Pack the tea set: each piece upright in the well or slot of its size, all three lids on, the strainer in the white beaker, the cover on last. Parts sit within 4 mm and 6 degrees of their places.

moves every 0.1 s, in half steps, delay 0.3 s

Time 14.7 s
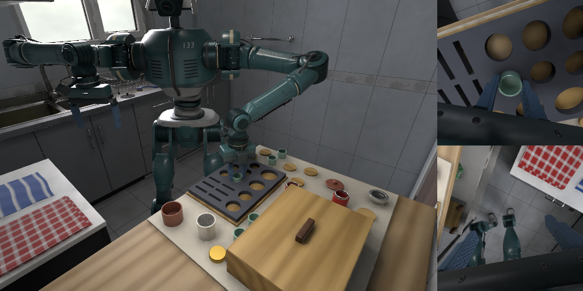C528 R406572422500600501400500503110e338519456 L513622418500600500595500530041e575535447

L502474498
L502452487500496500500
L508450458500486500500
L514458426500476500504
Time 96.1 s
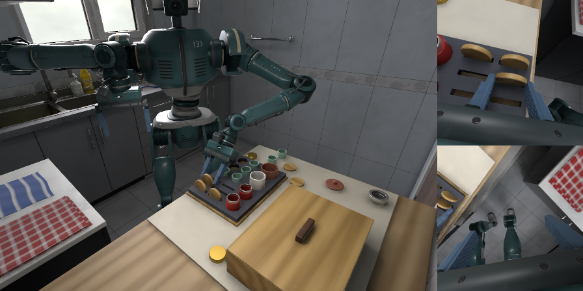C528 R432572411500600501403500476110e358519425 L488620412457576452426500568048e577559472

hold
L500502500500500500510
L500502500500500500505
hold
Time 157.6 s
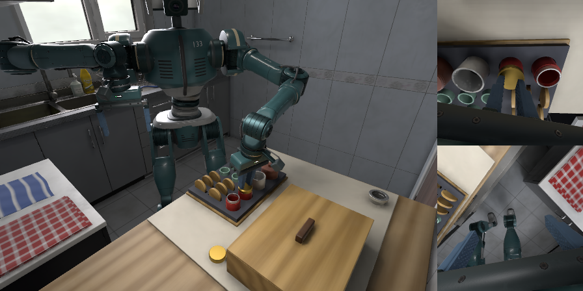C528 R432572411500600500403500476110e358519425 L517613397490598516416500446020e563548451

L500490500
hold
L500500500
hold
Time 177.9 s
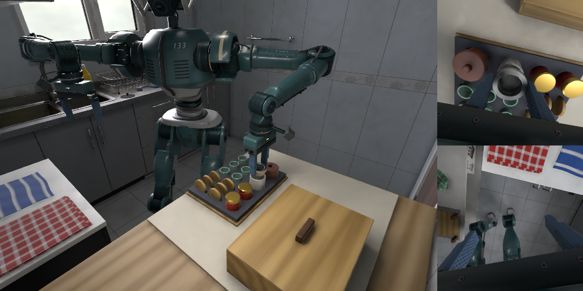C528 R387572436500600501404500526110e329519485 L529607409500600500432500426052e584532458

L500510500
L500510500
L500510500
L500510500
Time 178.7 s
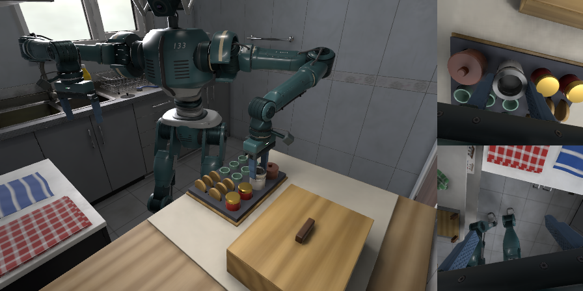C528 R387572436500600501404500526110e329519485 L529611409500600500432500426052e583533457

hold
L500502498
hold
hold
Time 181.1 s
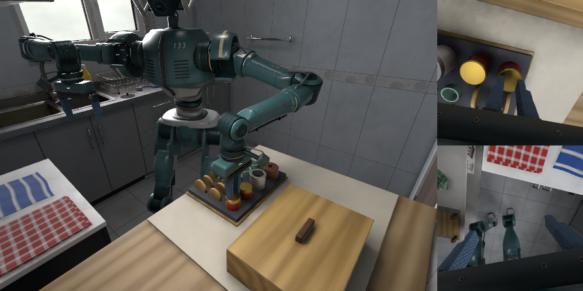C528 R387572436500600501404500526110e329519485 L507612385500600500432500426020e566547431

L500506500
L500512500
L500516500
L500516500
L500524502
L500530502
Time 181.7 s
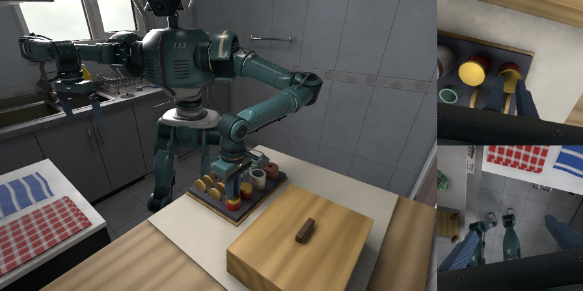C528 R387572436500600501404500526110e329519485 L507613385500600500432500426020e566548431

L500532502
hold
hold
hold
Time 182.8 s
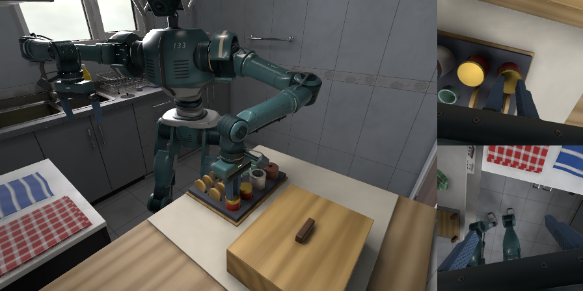C528 R387572436500600501404500526110e329519485 L507613385500600500432500426020e566548431

hold
hold
hold
L509482492500510500500
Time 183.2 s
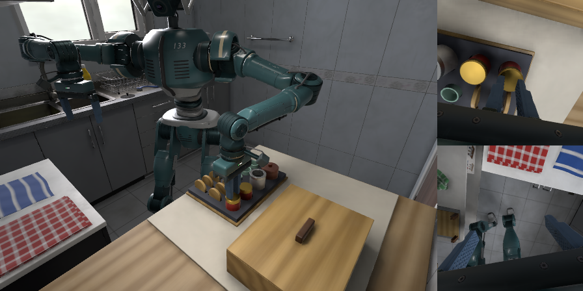C528 R387572436500600501404500526110e329519485 L507612385500600500432500426020e566548432

L519466482500520500503
L532462467500536500500
L544466455500552500503
L553470447500560500500
L553476447500562502503
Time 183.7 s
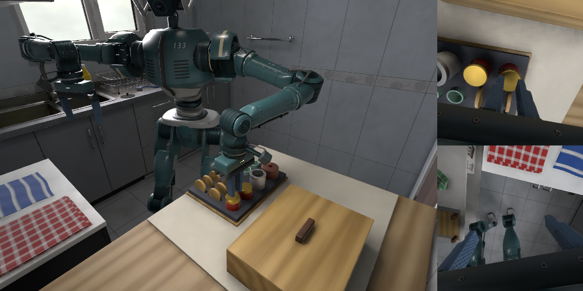C528 R387572436500600501404500526110e329519485 L510607382500600500425500434023e567545432

L553478447500564502500
L553482447498564500503
L554484444498564500500
L555488446500564500500
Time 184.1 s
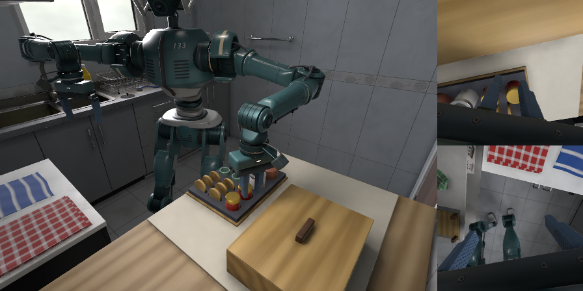C528 R387572436500600501404500526110e329519485 L522601371500600500404500474029e567543431

L556490444500564500500
L554494444498564498500
L553498447498564498500
L549504451498560500500
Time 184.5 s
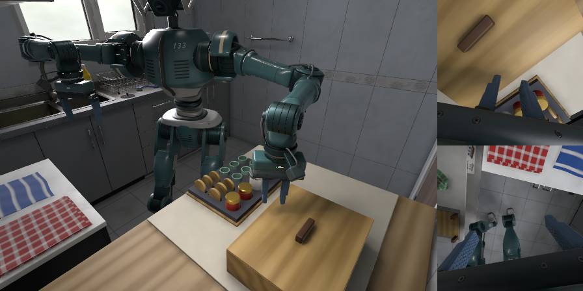C528 R387572436500600501404500526110e329519485 L534598359499600501402499522032e563542427

L536514464498542500500
L522522477498524498500
L510516490500512498500
hold
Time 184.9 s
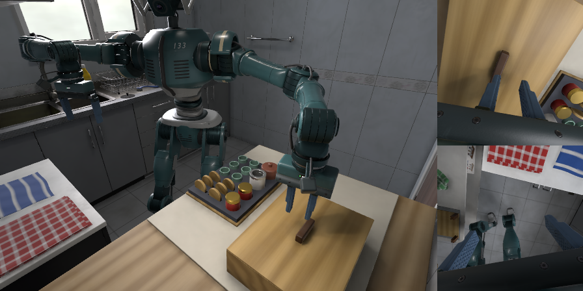C528 R387572436500600501404500526110e329519485 L545598348499600500421499562032e557542422

hold
hold
L498510498
L497520496498500498500
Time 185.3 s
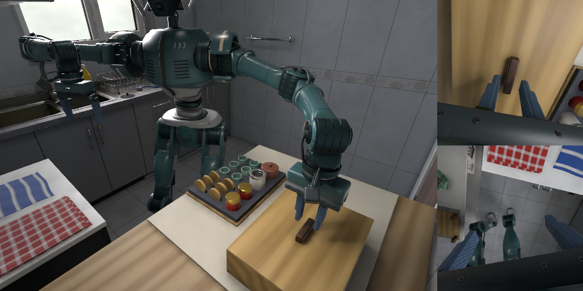C528 R387572436500600501404500526110e329519485 L547600346500600501426499568032e555542421

L498532498
L500538500
L500528500
L500512500
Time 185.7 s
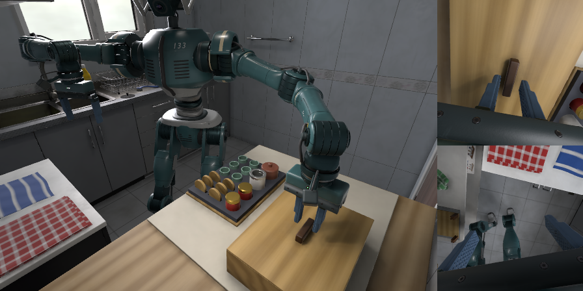C528 R387572436500600501404500526110e329519485 L547603346501600499426501568032e555544421

hold
hold
L500502500500498500468
hold
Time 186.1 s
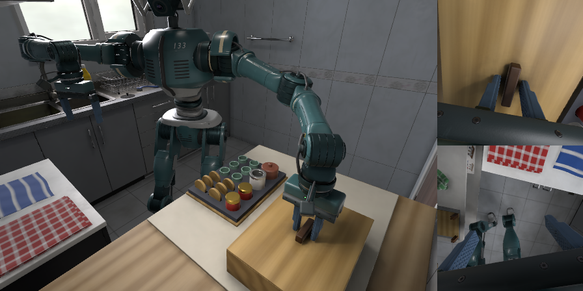C528 R387572436500600501404500526110e329519485 L547608346501600499426501568032e554545421

L500500500
hold
hold
hold
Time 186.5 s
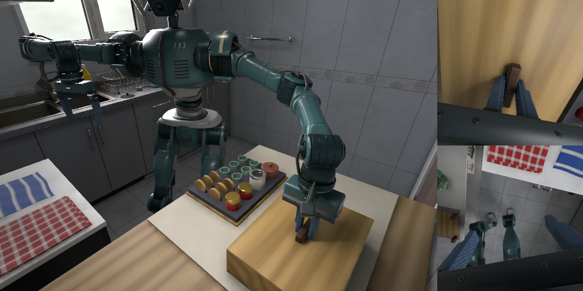C528 R387572436500600501404500526110e329519485 L547608346501600499426501567016e554545421

L500494500
L498470502
L497442507
L487424529
L474418554
L466430574
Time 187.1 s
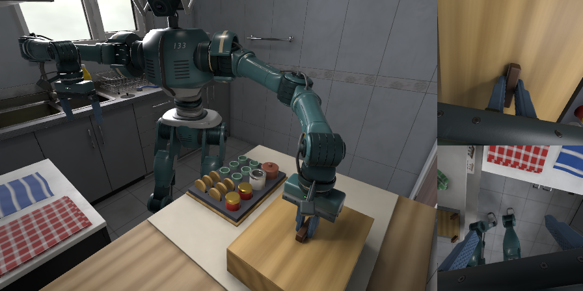C528 R387572436500600501404500526110e329519485 L546605346501600499426501567016e556543422

L460448587500502502500
L458466594
L456474598
L455482601
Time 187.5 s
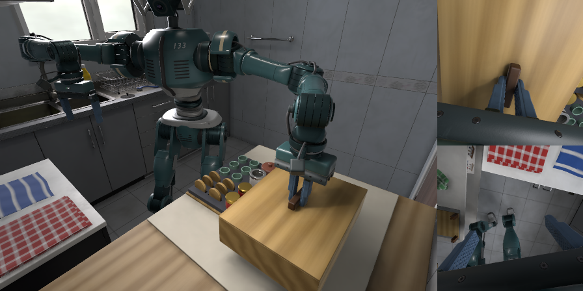C528 R387572436500600501404500526110e329519485 L540589359501600498426502567016e568538432

L453490603
L453498601
L452506599
L454514599
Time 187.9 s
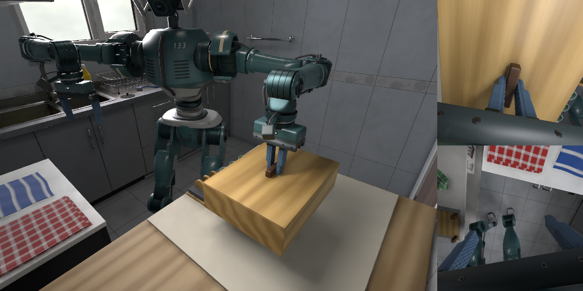C528 R387572436500600501404500526110e329519485 L532584377500600498426501567016e575536440

L456524596
L458542588
L466556574
L479556549
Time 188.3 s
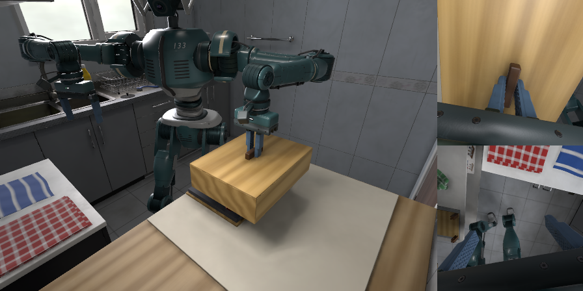C528 R387572436500600501404500526110e329519485 L522586399500600498426501567016e580534448

L490546522
L495526507
hold
hold
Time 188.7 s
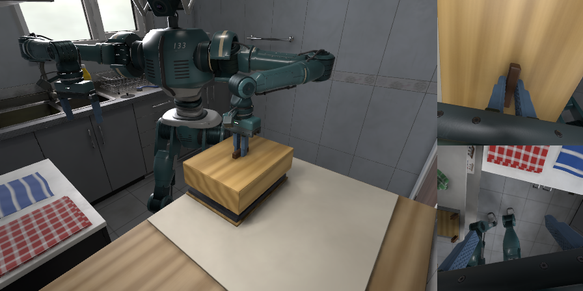C528 R387572436500600501404500526110e329519485 L514598415499600499426500567016e581535451

L500498500
hold
L500500500500500498500
L500502498500498498500
L500506498
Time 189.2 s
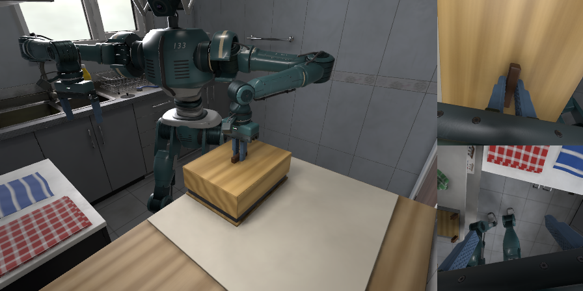C528 R387572436500600501404500526110e329519485 L514600415499600499426500567016e581536451

L500508500
L500510500
L500508500
L500508500
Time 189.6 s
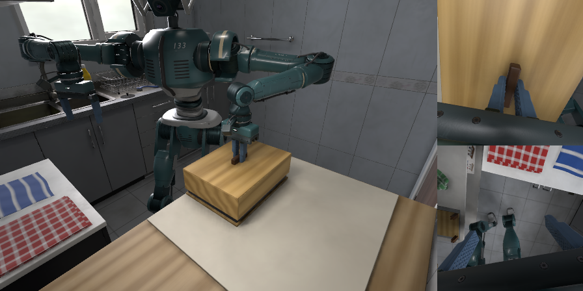C528 R387572436500600501404500526110e329519485 L514602415500600499426501567016e580536450

L500508500
L500508500
L500508500
L500508500
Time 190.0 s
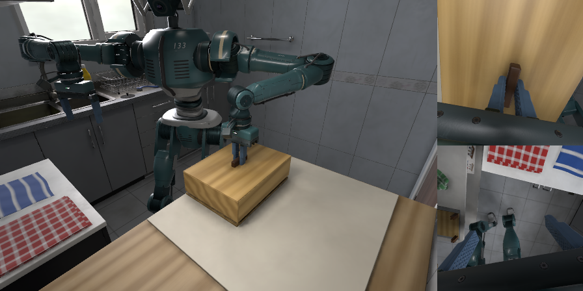C528 R387572436500600501404500526110e329519485 L514604415500600499426501567016e580537450

L500506500
L500498500
hold
hold
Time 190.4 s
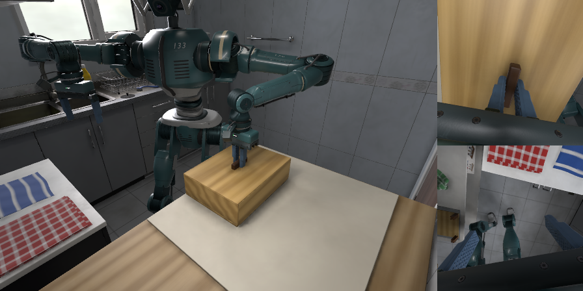C528 R387572436500600501404500526110e329519485 L514606415500600499426500567016e580537450

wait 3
L500500500500500498500
L500502500500500498510
L500504500
hold
hold
L500496498
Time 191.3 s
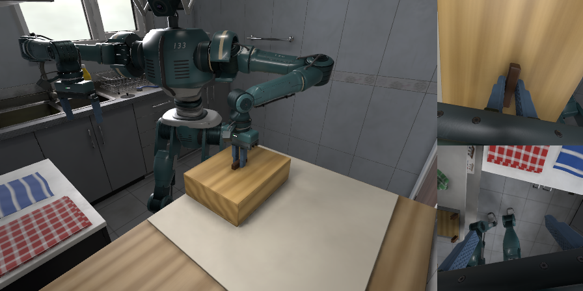C528 R387572436500600501404500526110e329519485 L514606415500600499426501567025e580538450

L499472494
L497442486500500500530
L496420470
L497410452502500500540
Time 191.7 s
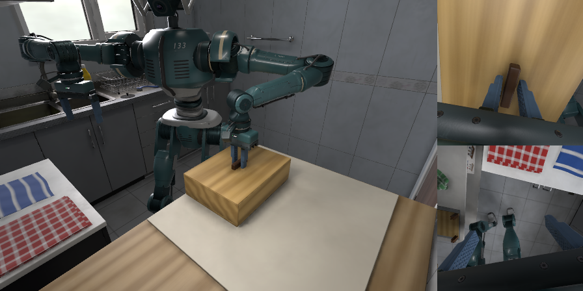C528 R387572436500600501404500526110e329519485 L514605415501600499426501567026e580537449

L495410442502500500535
L492418440
L495446452
L497476466
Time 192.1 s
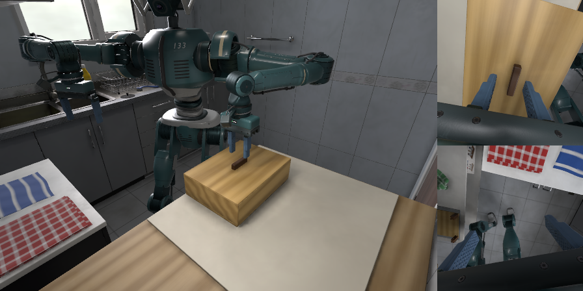C528 R387572436500600501404500526110e329519485 L513588407501600499425501567053e577536444

L498492482
L499498494
L500500500500500500500
hold
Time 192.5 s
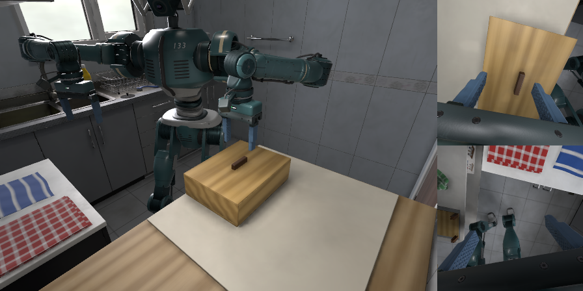C528 R387572436500600501404500526110e329519485 L512578397501600500425501567075e573537438

hold
hold
hold
hold
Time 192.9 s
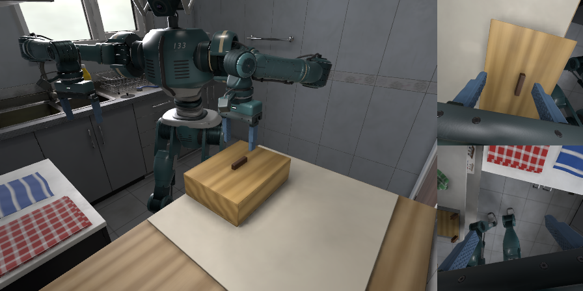C528 R387572436500600501404500526110e329519485 L512577397501600500426501567075e573537438

hold
hold
hold
hold
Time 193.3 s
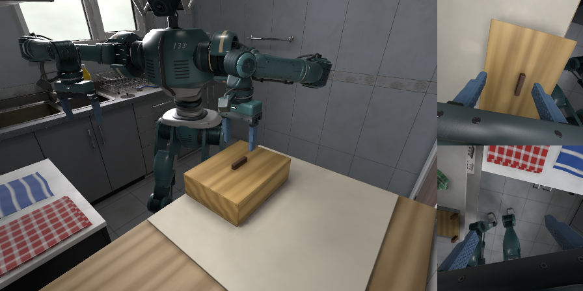C528 R387572436500600501404500526110e329519485 L512577397501600500426501567075e573537438

done
